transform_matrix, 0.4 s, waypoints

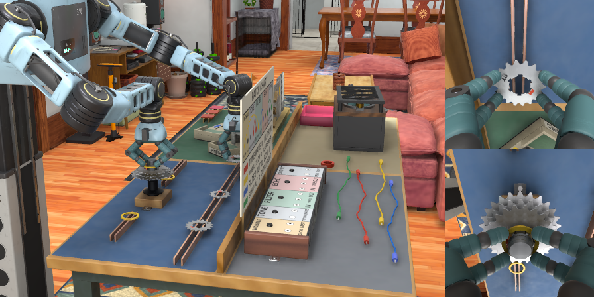R 327 8 921, -1 0 -100, 100 0 -1, 24, tips 18 -19 109, 19 20 109, -19 21 109, -19 -20 109. L 507 298 882, 0 0 -100, -100 0 0, 48, tips 19 32 131, 19 -32 132, -19 -32 131, -19 33 131. Base. Camera 899 -1581 1482, -22 93 -29, 97 23 -1
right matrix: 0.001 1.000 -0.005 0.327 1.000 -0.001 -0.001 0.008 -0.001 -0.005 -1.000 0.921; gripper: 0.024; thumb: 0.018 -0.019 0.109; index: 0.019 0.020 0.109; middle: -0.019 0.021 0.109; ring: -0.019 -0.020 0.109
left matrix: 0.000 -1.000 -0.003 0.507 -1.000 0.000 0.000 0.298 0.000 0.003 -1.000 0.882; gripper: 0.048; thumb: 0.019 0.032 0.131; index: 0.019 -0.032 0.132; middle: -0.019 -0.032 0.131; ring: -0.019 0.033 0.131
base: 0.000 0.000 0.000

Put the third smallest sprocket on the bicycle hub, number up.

right matrix: 0.014 1.000 -0.002 0.328 1.000 -0.014 0.003 0.007 0.003 -0.002 -1.000 0.910; gripper: 0.008; thumb: 0.018 -0.016 0.107; index: 0.019 0.014 0.105; middle: -0.019 0.014 0.105; ring: -0.019 -0.013 0.105
left matrix: -0.010 -1.000 -0.006 0.507 -1.000 0.010 -0.001 0.298 0.001 0.006 -1.000 0.882; gripper: 0.034; thumb: 0.019 0.017 0.128; index: 0.019 -0.010 0.126; middle: -0.019 -0.010 0.125; ring: -0.019 0.011 0.126
base: 0.000 0.001 0.000
